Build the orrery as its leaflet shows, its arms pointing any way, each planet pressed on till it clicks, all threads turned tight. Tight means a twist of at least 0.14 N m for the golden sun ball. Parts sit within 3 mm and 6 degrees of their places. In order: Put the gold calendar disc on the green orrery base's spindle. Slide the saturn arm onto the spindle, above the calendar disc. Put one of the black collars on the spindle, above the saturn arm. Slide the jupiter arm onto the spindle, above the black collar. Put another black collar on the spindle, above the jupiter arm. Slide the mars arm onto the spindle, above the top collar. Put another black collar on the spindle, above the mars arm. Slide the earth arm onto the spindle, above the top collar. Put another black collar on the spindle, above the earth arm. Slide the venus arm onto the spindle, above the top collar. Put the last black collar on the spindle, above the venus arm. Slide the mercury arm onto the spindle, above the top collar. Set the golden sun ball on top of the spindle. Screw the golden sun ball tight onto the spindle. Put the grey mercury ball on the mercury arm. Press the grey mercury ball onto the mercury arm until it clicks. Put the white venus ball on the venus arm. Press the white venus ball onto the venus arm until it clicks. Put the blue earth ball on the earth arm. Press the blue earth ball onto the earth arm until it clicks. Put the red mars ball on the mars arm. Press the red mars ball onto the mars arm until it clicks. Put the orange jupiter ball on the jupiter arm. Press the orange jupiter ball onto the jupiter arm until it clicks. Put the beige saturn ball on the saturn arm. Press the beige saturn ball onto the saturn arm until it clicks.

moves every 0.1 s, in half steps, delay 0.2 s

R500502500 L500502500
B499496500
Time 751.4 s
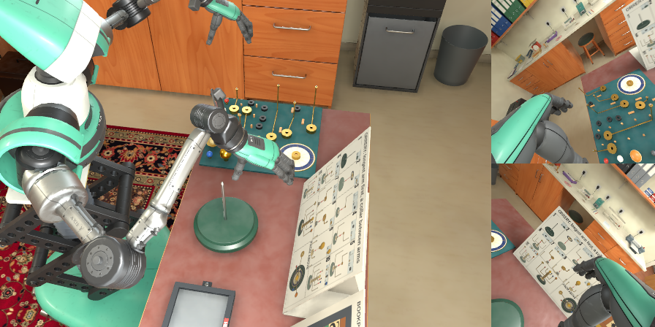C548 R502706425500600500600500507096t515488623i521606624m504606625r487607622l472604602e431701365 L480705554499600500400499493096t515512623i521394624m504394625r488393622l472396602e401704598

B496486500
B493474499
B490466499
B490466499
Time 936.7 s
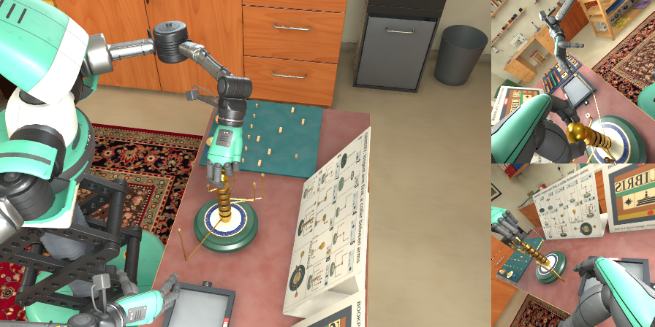C548 R439737377486548586597526501096t515488623i521606624m504606625r487607622l472604602e339699341 L477725440501600500545500589029t516476624i524433625m507432626r490457556l478458551e443691527

L498502499503586503500e503480396
L498502499503546503500
L500502497502514501500
hold
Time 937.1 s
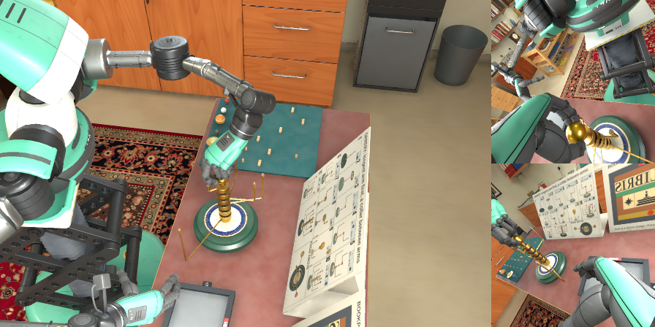C548 R439737377486548587597526501096t515488623i521606624m504606625r487607622l472604602e339699341 L477725440501600499587500550029t516477624i524433625m507432626r490457556l478458551e444689509

hold
L499502494502494501500t498492498i499502499m500505498
L499502494502486501500t500499500i500501500m500501500
L499502494500474500500t500501500i500499500m500499500
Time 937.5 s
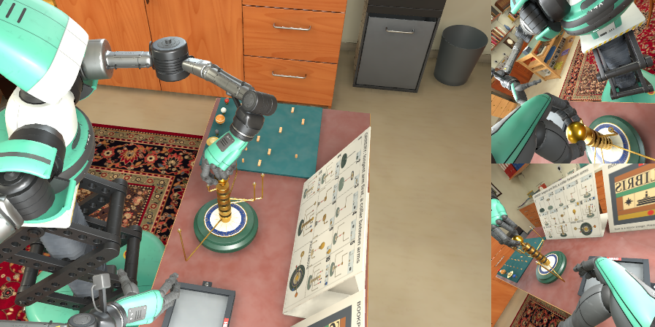C548 R439737377486548587597526501096t515488623i521606624m504606625r487607622l472604602e339699341 L477725440501600499586500550029t516477624i524433625m507432626r490457556l478458551e444689509

L501502496499458502500t500501500i500498500m500498500e500498547
L498502499499432502500t499501500i500498500m500497500
L499502502499410502500t500501500i500497500m500497500
L500502503497398500500t500505500i500494500m500493500r500501502l500501501e482486600
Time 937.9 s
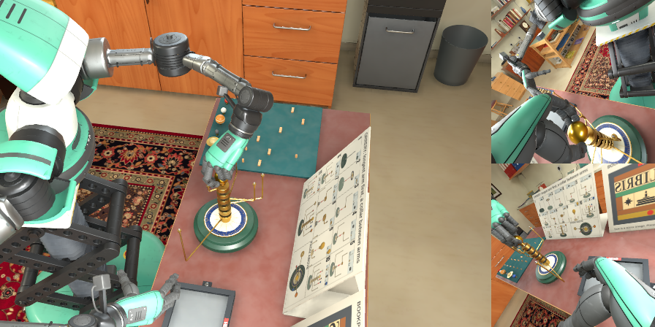C548 R439737377486548587596526501096t515488623i521606624m504606625r487607622l472604602e339699341 L477726439501600500566499575034t516480624i524431625m507430626r490457556l478458551e444689518

L500502503497396500500t500505500r500502506l501502505
L499500502497398500500t499503500i500496501r500501505l500502504
L499502502497400500500t499500500r500501503l501502504e474444554
L500502503497404500500t500498500i500499500r500502504l501501504
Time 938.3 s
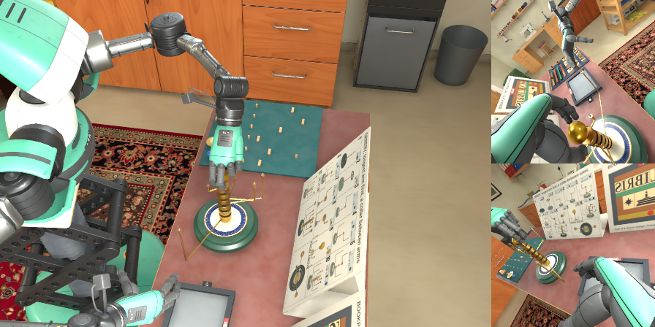C548 R439737377486548587597526501096t515488623i521606624m504606625r487607622l472604602e339699341 L477725440500600500497500600045t515485624i524425625m507424626r490459560l478460554e440684537

L500502503498408499500l501501504
L502500501498408499500t500499500l500500503
L500500500498406499500r500500502e490436468
L500502500498404499500
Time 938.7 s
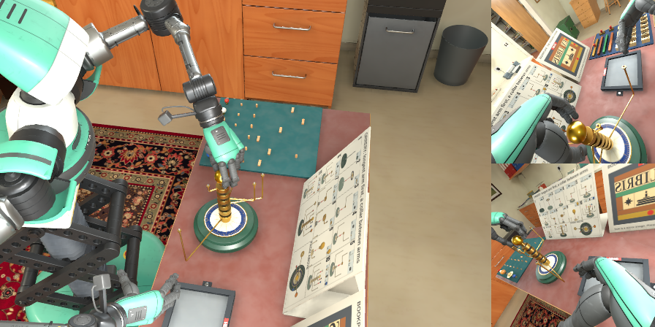C548 R439737377486548587597526501096t515488623i521606624m504606625r487607622l472604602e339699341 L477725440500600500434500575044t515483624i524424625m507424626r490461564l479461559e436671540

L502502501500400500500r500499501e500450428
L500500500500396500500t500495500i500504500m499506499r500499501
L500500500501394498500e502468406
L500502500501394498500t500495500i500504500
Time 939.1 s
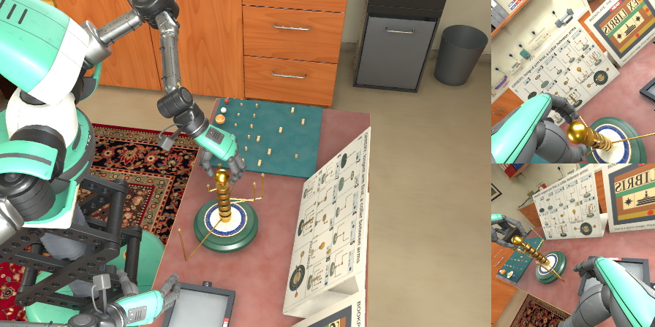C548 R439737377486548587597526501096t515488623i521606624m504606625r487607622l472604602e339699341 L477725440500600498401500512042t515482624i524425625m507425626r490460566l478461559e436661527

L498500499500396500500t500496500i500504500m500504500
L497502497500396500500t500501500i500504500m500504500e518544409
L498502499502396501500i500504501m500504501e528578419
L497504500500416503500i500504500m500499500
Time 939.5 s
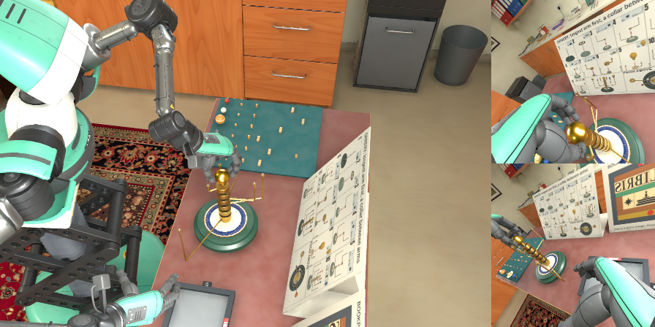C548 R439737377486548587597526501096t515488623i521606624m504606625r487607622l472604602e339699341 L477725440501600498420500440033t515478625i524430625m506430625r490460566l478461559e438663508

L494504501502462501500i499505500m500499500
L494504501502504501500
L496502502502528501500t501493499i499504499m500505499r500500499l501500500
L497502500502550501500t501487498i499507498m500508498r500500497l501499498
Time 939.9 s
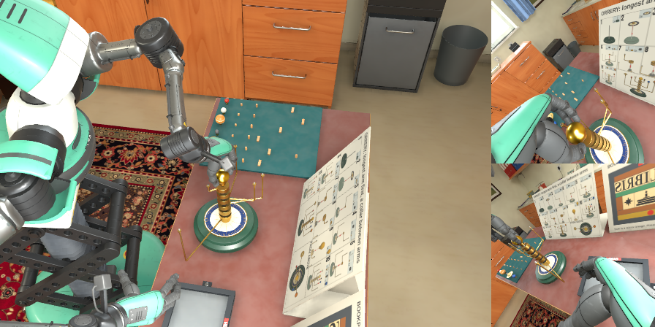C548 R439737377486548587597526501096t515488623i521606624m504606625r487607622l472604602e339699341 L477725440501600499444500417034t515480624i524432626m506430626r490460566l478461559e440670501

L500502500502578501500t501483496i499509497m500509497e497474560
L501502498502598501500t500487498m500506498r500500497l501500497
L500502500502604501500t501490498i499508498r500500497l501500498
L500502500502604501500t501488497l500500498
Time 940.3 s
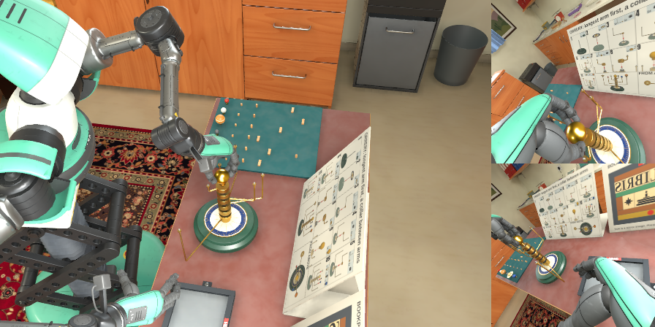C548 R439737377486548587597526501096t515488623i521606624m504606625r487607622l472604602e339699341 L477726440500600499410500456029t515477624i524433625m506433625r490460563l479460557e440667513

L500502500500602500500t501486497i499509498m500506498r500500497l500500498
L500502500500602500500t501485497l500500498
L500502500500604500500m500506498r500499497l500499498
L500504500500602500500r500499497l500499498e490536559
